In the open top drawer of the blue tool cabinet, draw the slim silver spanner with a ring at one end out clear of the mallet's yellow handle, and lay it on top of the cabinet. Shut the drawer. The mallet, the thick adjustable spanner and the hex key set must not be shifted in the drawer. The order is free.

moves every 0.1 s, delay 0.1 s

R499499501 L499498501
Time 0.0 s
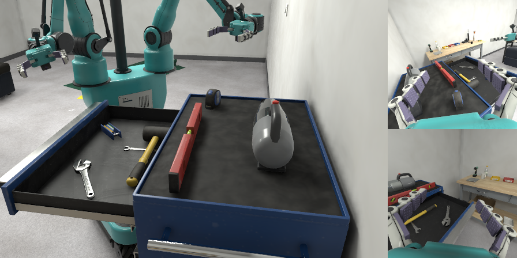C526 R381567505546507411413523457116e374484604 L525552554441507420419496559116e488492647

R499500499499499502500 L496501498500501499500
R498501495498498504495 L491505494501504497493
R496503489496496508500 L483511487502507494500
R494505484494494512492 L476516480503510491487
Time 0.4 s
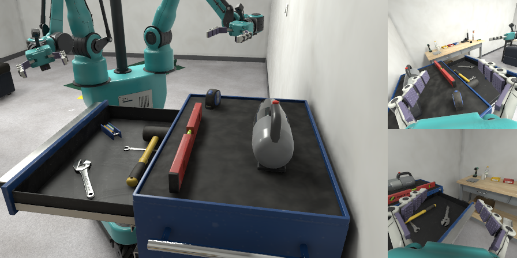C526 R381567505546507412413521456114e374484603 L524553553440508420420496560116e488492647

R493507480492493515500 L470521474504512488500
R492508478491491518496 L465525470505514486493
R492509478490491519500 L462527467505516485500
R492510478489490520497 L460528466505516484495
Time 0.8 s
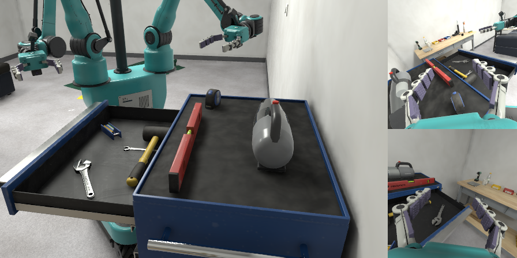C526 R379570498552508415415501447102e369486595 L514561544431520431430503571097e488494642

R492511479489490520500 L460529466505517484500
R491512479488490520496 L460529466505517483494
R491513480488490519500 L460529466506517484500
R491515480488490519496 L460529466506516484494
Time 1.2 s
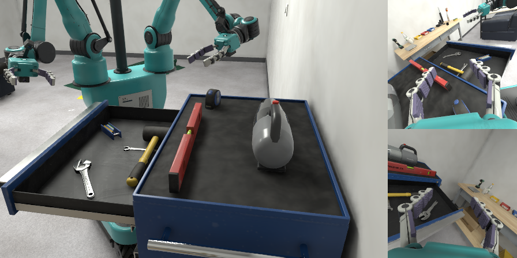C526 R377574491560510420424475440095e364489587 L501570532424537446446510583086e487497633

R491516481488489519500 L460529466505516484500
R491517481487489519496 L460529466505516484495
R491517483486489518500 L461529467505517484500
R491518484486489518496 L461530468505517484494
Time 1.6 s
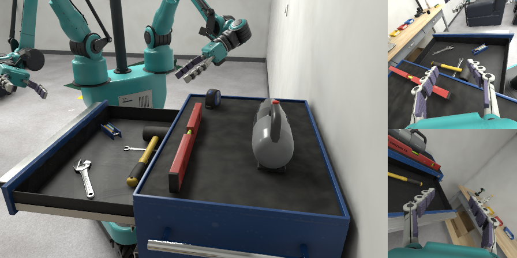C526 R374580484567512426439452437087e358494578 L489580520424553464464512593074e485501623

R490519485486489517500 L461532470505517484500
R490520486486489517496 L461533472505516484495
R490522487485489516500 L462535475505516484500
R490523488484489516496 L463536477504516484495
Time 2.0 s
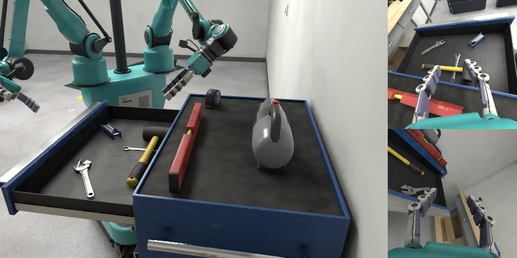C526 R371587478573514433458432440078e353501570 L476591510429568482484510598063e481508611

R490524489484489515500 L465538481504516485500
R490524490484488515497 L466539484504515485496
R491523492485489514500 L469538490504514486500
R493520493487490512500 L473535494504512487500
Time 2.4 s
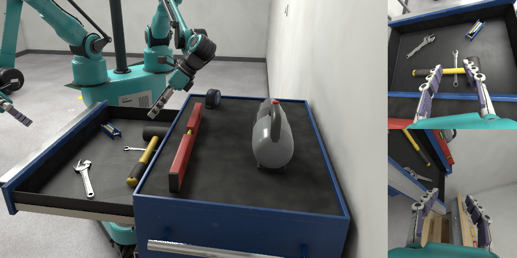C526 R367595474579515440477417450071e348509563 L465604503440580498504506600053e475517601

R494516495489492510500 L479530498503510490500
R496512497492494507500 L485523501502508492500
R497507498494496505500 L491515502501505495500
R499503500 L495507502501503497500
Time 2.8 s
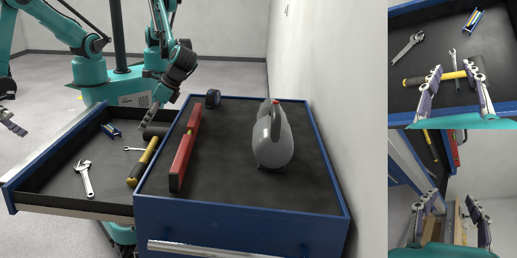C526 R365601472582516445491409459071e344515558 L458614502449586507515501599053e470523595

hold
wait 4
L501498502
R500496502 L501497503
hold
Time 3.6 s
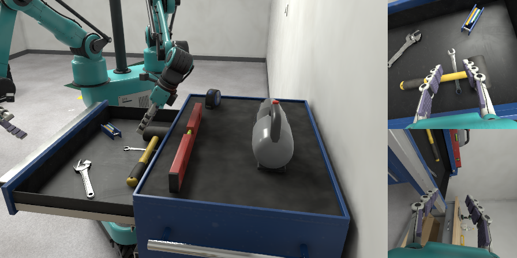C526 R365602472583516446493408461071e344516557 L457616502451587509517500599053e468524594

R501496503
hold
hold
R500498501
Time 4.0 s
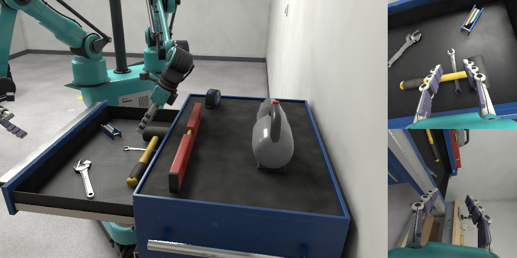C526 R365601472583516446493408461071e344516557 L457615502451587509517500599053e469524594

hold
L499501501500500500490
L497509501
L494519502500500500476
L491529502500501500500
